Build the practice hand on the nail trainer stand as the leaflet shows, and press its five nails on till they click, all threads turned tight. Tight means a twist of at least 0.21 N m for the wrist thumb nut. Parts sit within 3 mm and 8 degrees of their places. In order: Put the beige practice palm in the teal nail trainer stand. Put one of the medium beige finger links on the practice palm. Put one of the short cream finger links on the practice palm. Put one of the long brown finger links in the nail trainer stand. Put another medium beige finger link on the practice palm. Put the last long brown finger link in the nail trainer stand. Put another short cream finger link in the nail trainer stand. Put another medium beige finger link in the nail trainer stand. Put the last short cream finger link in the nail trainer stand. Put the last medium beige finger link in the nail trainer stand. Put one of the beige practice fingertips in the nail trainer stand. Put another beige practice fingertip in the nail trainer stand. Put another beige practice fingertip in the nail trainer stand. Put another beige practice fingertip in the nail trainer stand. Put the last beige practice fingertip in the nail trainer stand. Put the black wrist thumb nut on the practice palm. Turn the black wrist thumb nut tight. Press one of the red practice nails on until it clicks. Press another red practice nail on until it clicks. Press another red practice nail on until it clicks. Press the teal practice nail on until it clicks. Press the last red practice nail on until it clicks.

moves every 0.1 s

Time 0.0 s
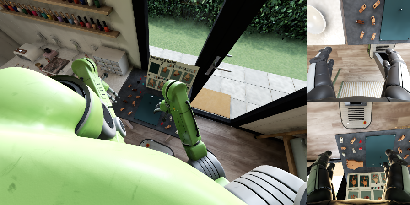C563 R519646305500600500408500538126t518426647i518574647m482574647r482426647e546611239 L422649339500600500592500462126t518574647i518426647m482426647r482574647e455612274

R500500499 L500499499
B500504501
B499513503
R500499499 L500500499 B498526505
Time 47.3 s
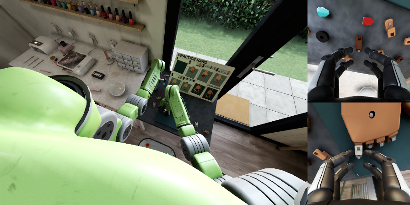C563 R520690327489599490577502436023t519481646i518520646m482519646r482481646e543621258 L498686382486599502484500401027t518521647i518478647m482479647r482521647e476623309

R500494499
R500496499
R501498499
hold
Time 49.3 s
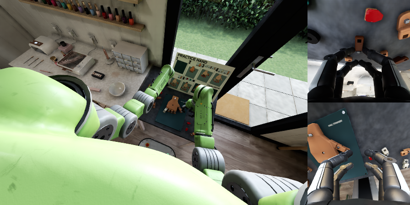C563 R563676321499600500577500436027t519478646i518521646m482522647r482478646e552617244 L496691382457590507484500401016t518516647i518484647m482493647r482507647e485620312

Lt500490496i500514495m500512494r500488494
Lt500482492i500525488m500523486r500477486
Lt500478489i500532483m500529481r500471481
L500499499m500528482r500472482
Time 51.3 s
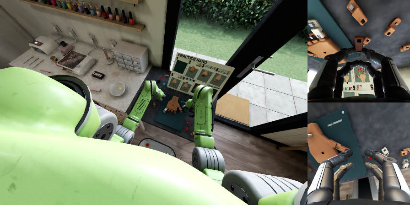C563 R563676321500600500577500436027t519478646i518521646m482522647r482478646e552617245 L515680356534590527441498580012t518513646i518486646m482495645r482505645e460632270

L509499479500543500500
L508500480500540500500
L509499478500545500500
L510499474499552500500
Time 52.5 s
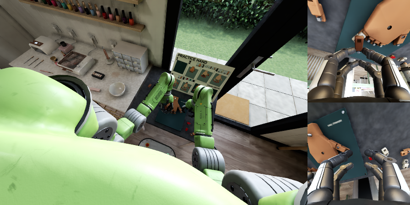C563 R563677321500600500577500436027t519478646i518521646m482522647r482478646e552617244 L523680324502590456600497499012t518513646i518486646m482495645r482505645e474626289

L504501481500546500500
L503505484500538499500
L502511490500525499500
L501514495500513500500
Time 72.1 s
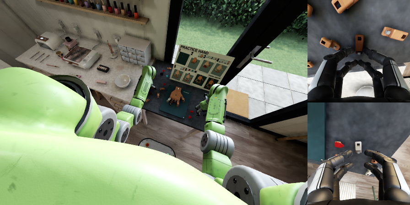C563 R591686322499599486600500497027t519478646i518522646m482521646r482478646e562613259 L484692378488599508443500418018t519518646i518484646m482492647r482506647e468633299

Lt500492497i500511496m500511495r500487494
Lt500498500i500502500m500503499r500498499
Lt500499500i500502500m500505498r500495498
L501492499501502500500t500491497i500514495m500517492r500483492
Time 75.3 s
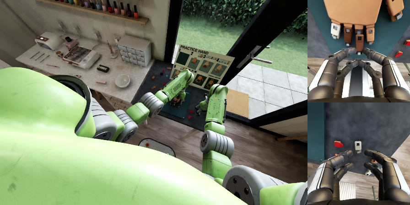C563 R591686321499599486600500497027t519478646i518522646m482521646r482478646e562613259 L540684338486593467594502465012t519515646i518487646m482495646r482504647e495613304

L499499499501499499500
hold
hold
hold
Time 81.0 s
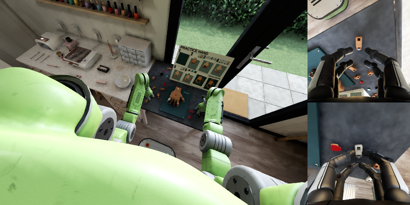C563 R591693321499599486600500498013t519486646i518515646m482505646r482494646e562616260 L488686357511599509432500573027t519521646i518478647m482478647r482522647e461635278

L499503500
Rm500469480
hold
R500497500
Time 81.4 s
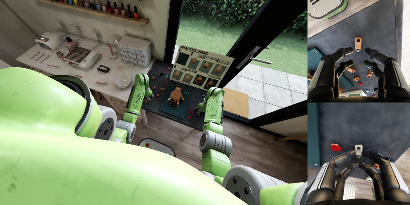C563 R591693321499599486600500498012t519487646i518514646m482505646r482495646e562616260 L488687358510599510431500572027t519521646i518478647m482478647r482522647e461635278

R499488500
R495478501500502500500
R481476505500506499500
R465480511500510499500
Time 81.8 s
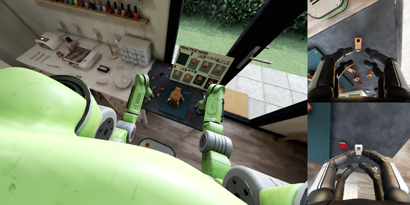C563 R586685323500599486600499493012t519487646i518514646m482505646r482495646e561613259 L488687358510599510431500573027t519521646i518478647m482478647r482522647e461635278

R450488515499514499500
R441493519499516499500
R438497521499517499500
R438498521499518500500
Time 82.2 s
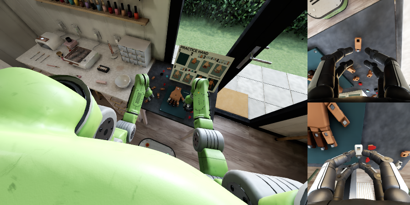C563 R562683331499599485596497471012t519487646i518514646m482505646r482495646e555614263 L488687358510599510431500573027t519521646i518478647m482478647r482522647e461635278

R438498521500518500500
R438497520500518500500
R440498520500517500500
R444499519500516500500
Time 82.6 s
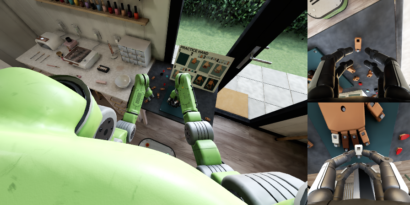C563 R537682340496599485586495448012t519487646i518514646m482505646r482495646e547614271 L488687358510599510431500573027t519521646i518478647m482478647r482522647e461635278

R452502516500514500500
R462506513500511500500
R477511507500507501500
R491513503
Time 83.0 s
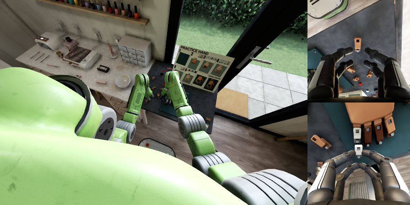C563 R524686344495599484578494437012t519487646i518514646m482505646r482495646e541613278 L488687357510599510431500573027t519521646i518478647m482478647r482522647e462635277

R499509500501501501500
hold
hold
hold
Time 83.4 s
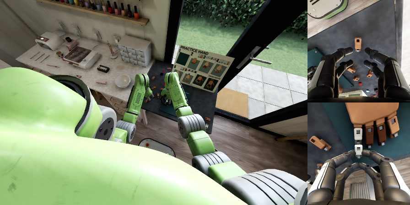C563 R524687345494599485577495437012t519487646i518514646m482505646r482495646e540614279 L488687358510599510431500573027t519521646i518478647m482478647r482522647e461635278

R502502500
R503505502
R503505502
R502502501500500501500
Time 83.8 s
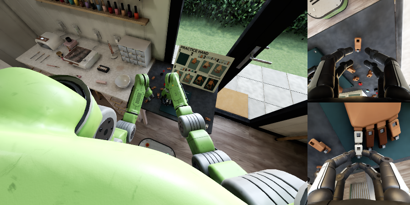C563 R524689346494599485578495437012t519487646i518514646m482505646r482495646e541614280 L488687357510599510431500573027t519521646i518478647m482478647r482522647e461635277

R502501500
R502501500500500500500
R501500500
R500500500
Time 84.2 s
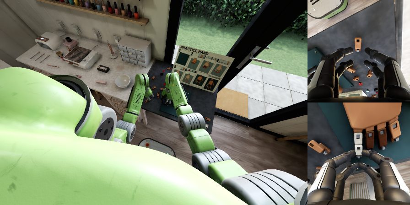C563 R525689346494599485578495437012t519487646i518514646m482505646r482495646e541614281 L488687357510599510431500573027t519521646i518478647m482478647r482522647e461635278

hold
R500501499
hold
hold
hold
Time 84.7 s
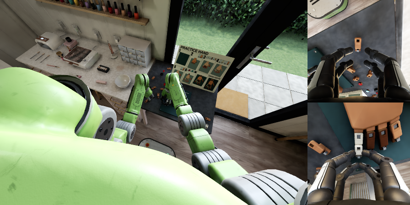C563 R525690346494599485578495437012t519487646i518514646m482505646r482495646e541614281 L488687357510599510431500573027t519521646i518478647m482478647r482522647e461635278

R502499498497500502500
R503498498495500504500
R503498499494500505500
R502498499495500504500t500516493i500477489m500476486r500524486
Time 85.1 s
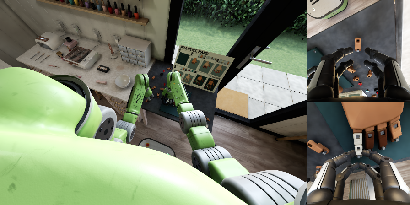C563 R525690346489597479578495437012t519487646i518514646m482505646r482495646e542612284 L488687358510599510431500573027t519521646i518478647m482478647r482522647e461635278

Rt500506498i500492497m500491496r500509496
R501499499499500501500t500499500i500501500m500501500r500499500
Rt500499500i500501500m500501500r500499500
Rt500498500i500501500m500501500r500499500
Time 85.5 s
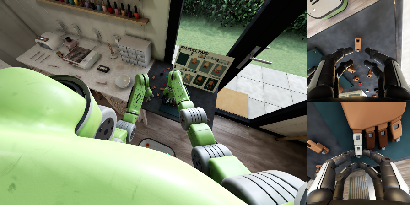C563 R525690346487596476578495438016t519484646i518516646m482507647r482493647e542611286 L488687357510599510431500573027t519521646i518478647m482478647r482522647e461635277

Rt500498500i500502500m500502500r500498500
Rt500495500i500505500m500506500r500494500
Rt500495500i500505500m500511500r500489500
Rt500497500i500505500m500510500
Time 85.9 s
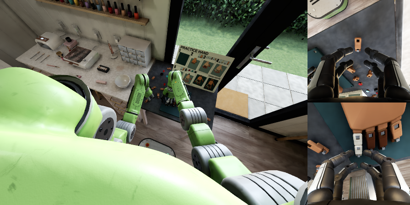C563 R525690346487596476578495438024t519480646i518520646m482512647r482488647e542611286 L488687357510599510431500573027t519521646i518478647m482478647r482522647e461635277

Rt500501500i500504501
Ri500504501r500497500
hold
R501498498
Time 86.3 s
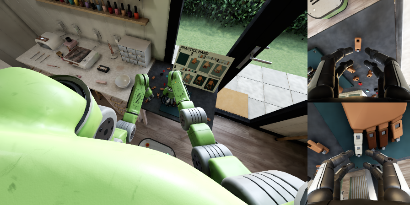C563 R525689346487596476578495438027t519481646i518523647m482519647r482481647e542611286 L488687357510599510431500573027t519521646i518478647m482478647r482522647e461635278

R501495498
R500493499
Ri500498500
Ri500496500
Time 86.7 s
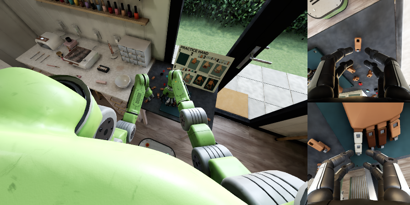C563 R525688346487596476578495438028t519481646i518524647m482519647r482481647e542611286 L488687357510599510431500573027t519521646i518478647m482478647r482522647e461635278

Ri500495500
hold
Rt500498500i500500499m500503500r500497500 L501501499
Ri500501500 L502507498
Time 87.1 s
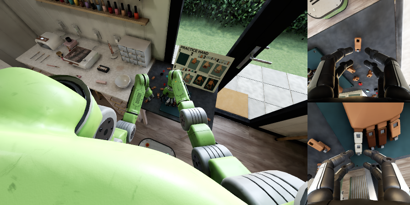C563 R525688346487596476578495438024t519480646i518520647m482519647r482481647e542610286 L488687357510599510431500573027t519521646i518478647m482478647r482522647e461635277

Rm500502500r500498500 L502514497500499500500t500498500i500503500m500503500r500497500
Ri500501500 L502516498t500496500i500505500m500505500r500495500
L501513499i500505500r500495500
Lt500496500i500505500m500505500r500495500
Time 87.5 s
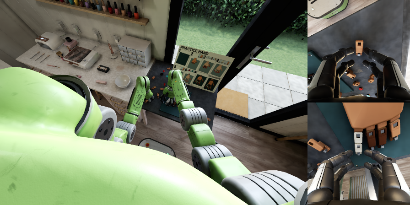C563 R525688346487596476578495438026t519479646i518521647m482521647r482479647e542610286 L489693357510599509431500572020t519518646i518482647m482482647r482518647e461637277

Lt500496500i500505500m500505500r500495500
Lt500496500i500505500m500505500r500495500
Lt500501500i500501500m500505500r500495500
Li500500499m500505500r500495500
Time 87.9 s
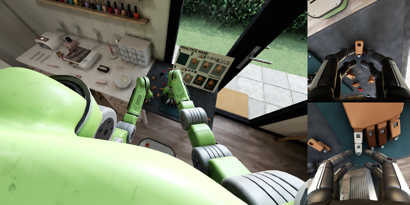C563 R525688346487596476578495438027t519479646i518521646m482521647r482479647e542610286 L488694357510599510431500572016t519516647i518485647m482488647r482512647e461637277

Lm500505500r500495500
L500500499m500505500r500494500
Lm500505500r500495500
Lt500492497i500512496m500511495r500489495
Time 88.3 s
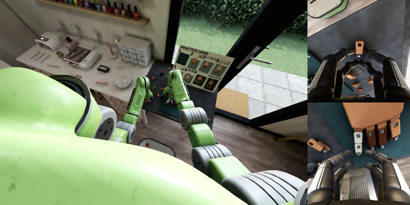C563 R525688346487596476578495438027t519479646i518521646m482521647r482479647e542610286 L488694357510599510431500572017t519517647i518484646m482493647r482507647e461637277

Lt500483493i500524489m500522487r500478487
Lt500477489i500532483m500530480r500470479
hold
Lr500471481
hold
L501499499
hold
L501499498
hold
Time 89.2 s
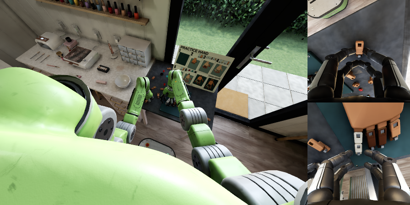C563 R525688346487596476578495438027t519479646i518521646m482521647r482479647e542610286 L489694357510599510431500572012t519515646i518487646m482495646r482504646e461637277

hold
hold
R504488496500504500500 L502487499500502500500
R508478493501510500500 L506477497500505500500
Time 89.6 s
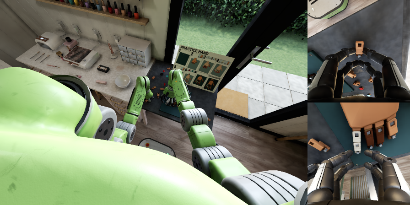C564 R526685345486596477576495435027t519479646i518521646m482521647r482479647e543611285 L489691357510599509432500573012t519515646i518487646m482495646r482504646e461636276

R519480488501524500500 L519474492501519500500
R529489480501538499500 L533480485500533501500
R538497475501549499500 L543488481500545501500
R543500474501554499500e518522450 L547494479500551500500e506497506
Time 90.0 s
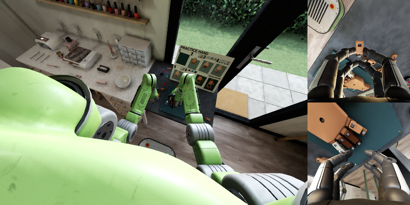C563 R538681338478597490530497405027t519479646i518521646m482521647r482479647e549617270 L503684351513599504475499597012t519515646i518487646m482495646r482504646e463634278

R546503474500557498500 L548497478501554500500
R546503474500557498500 L547498478501555500500
R547503474500557497500 L545498479500554499500
R548502473499557497500 L543498479500554499500
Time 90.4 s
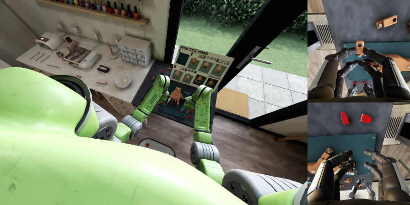C563 R557682329480598508452498413027t519479646i518521646m482521647r482479647e553626250 L522684342512599495550499587012t519515646i518487646m482495646r482504646e469632282

R550503473498557497500 L542497479500554499500
R551503472498557498500e500507483 L542498480500554499500e523485512
R552503471498558498500e497506475 L540498483500553498500e515490508
R552503470498557497500 L537499484500550498500
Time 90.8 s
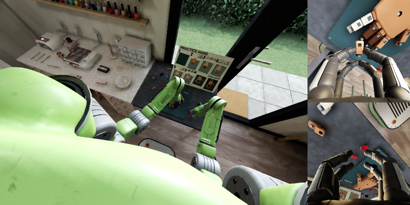C563 R578684318493598517403497475027t519479646i518521646m482521647r482479647e553629238 L538684334506599488596497529012t519515646i518487646m482495646r482504646e478627287

R551504469497556498500e498505489 L531502487500543499500e524488509
R550502470497554498500 L525504490500535499500
R543503472497547499500 L515511494500522499500
R535504476498539499500 L507513497500510499500
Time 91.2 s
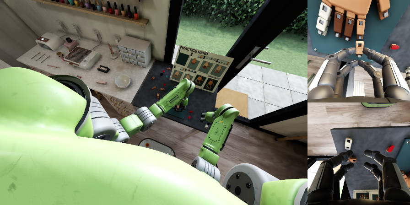C563 R597685306505599514410498544027t519479646i518521646m482521647r482479647e552631233 L547687331500599486599498486012t519515646i518487646m482495646r482504646e487624291

R525506483498528499500 L501510499500503499500
R515508489498517499500
R506505495499508499500
hold
